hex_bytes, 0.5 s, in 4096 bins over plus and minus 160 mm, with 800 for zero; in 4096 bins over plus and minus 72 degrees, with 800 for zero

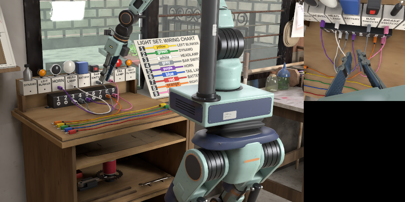R -191 379 1791, -37 90 22, 50 -1 87, 19. Camera 530, 0 26 97, 100 -1 0

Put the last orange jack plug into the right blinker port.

7F02DA8319717FD502DCE
